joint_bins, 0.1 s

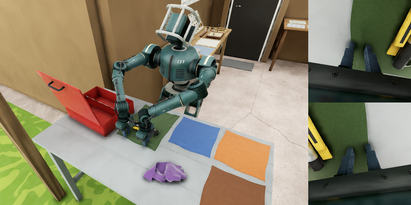R joints 94 9 -114 60 106 -72 -43, 569 -62 14, 0 0 -100, 100 1 0, 25. L joints 97 12 -120 64 110 -68 -42, 564 81 14, 1 -1 -100, -100 -2 -1, 22. Torso joints 359. Base. Camera 1110 515 833, -66 -45 -60, -55 84 -2

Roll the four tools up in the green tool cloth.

127 128 129 127 129 127 127 47 128 128 128 128 128 128 128 37 128 128 128 128
